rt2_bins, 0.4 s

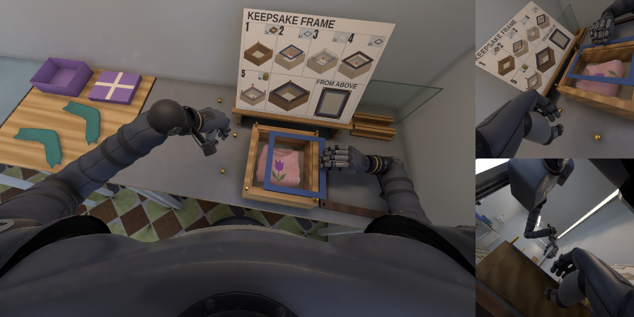R 351 -295 866, 13 87 -48, -4 49 87, 30, tips 15 25 125, 21 69 125, 4 70 125, -12 69 122, -28 72 109. L 407 57 954, 0 0 -100, -71 71 0, 12, tips 15 -33 125, 21 -60 126, 4 -60 125, -13 -61 121, -27 -63 109. Base. Head 0 66. Camera 110 0 1468, 41 0 -91, 0 -100 0

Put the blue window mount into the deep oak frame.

0 126 119 129 128 128 128 175 128 128 128 128 128 128 128 128 128 128 128 128 128 128 128 128 128 128 128 128 128 224 128 128 128 128 128 128 128 128 128 128 128 128 128 128 128 128 128 128 128 128
